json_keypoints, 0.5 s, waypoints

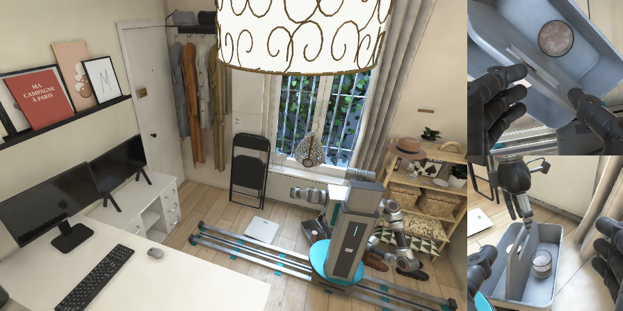R 273 -120 378, 77 58 -26, 60 -80 0, 99, tips 0 -60 145, 23 58 147, 0 58 147, -23 58 147. L 414 70 274, 1 0 -100, -46 -89 0, 41, tips 0 32 145, 23 -26 147, 0 -26 147, -23 -27 147. Base. Camera -1487 519 2060, 84 20 -51, 23 -97 -1
{"right": {"points": [180.3, -189.8, 409.2, 236.5, -72.2, 378.1, 308.8, -167.3, 378.4], "thumb": [0.0, -59.6, 145.1], "index": [23.0, 57.7, 146.8], "middle": [0.0, 57.6, 146.7], "ring": [-23.0, 57.5, 146.5]}, "left": {"points": [412.8, 70.0, 394.5, 399.4, 42.7, 274.4, 427.8, 96.7, 274.5], "thumb": [0.0, 32.4, 145.2], "index": [23.0, -26.4, 147.1], "middle": [0.0, -26.3, 146.9], "ring": [-23.0, -26.8, 146.6]}, "base": [0.0, 0.0, 0.000]}

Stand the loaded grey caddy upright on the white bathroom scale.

{"right": {"points": [180.2, -189.7, 409.3, 236.4, -71.9, 378.1, 308.9, -167.4, 378.4], "thumb": [0.0, -60.1, 144.9], "index": [23.0, 58.0, 146.7], "middle": [0.0, 58.0, 146.7], "ring": [-23.0, 57.8, 146.5]}, "left": {"points": [404.0, 89.1, 388.7, 408.1, 64.4, 268.7, 400.4, 114.1, 268.8], "thumb": [0.0, 26.5, 144.7], "index": [23.0, -24.6, 146.9], "middle": [0.0, -24.8, 146.8], "ring": [-23.0, -25.0, 146.4]}, "base": [0.0, -0.1, 0.000]}
